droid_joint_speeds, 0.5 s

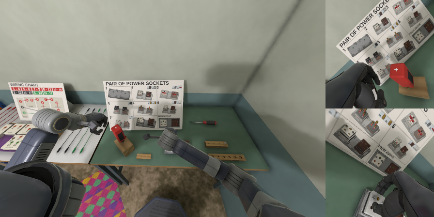R joints 6 39 -73 93 4 -91 65, 450 40 86, -2 -4 -100, 100 4 -2, 24, tips 15 27 124, 24 66 125, 7 67 125, -10 40 66, -21 39 60. L joints 101 57 -75 122 61 -81 9, 385 371 222, 0 0 -100, -100 0 0, 4, tips 17 -33 107, 18 -61 108, 6 -43 74, -10 -40 66, -21 -39 60. Torso joints 628. Base. Camera 117 12 692, 70 12 -70, 17 -99 0

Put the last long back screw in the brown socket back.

[0.64, -0.02, 0.00, 0.43, 0.17, -0.07, -0.45, 0.80, 0.000, 0.004, 0.000, -0.001, -0.005, 0.001, 0.000, -0.006, 0.000, 0.000, 0.000, 0.002, 0.000, 0.000, 0.001, 0.00, 0.01, 0.01, 0.00, 0.01, 0.00, 0.00, 0.96, 0.000, 0.000, 0.000, 0.000, 0.000, 0.000, 0.000, 0.000, 0.000, 0.000, 0.000, 0.000, 0.000, 0.000, 0.000, -0.002, 0.000, 0.000, 0.000]
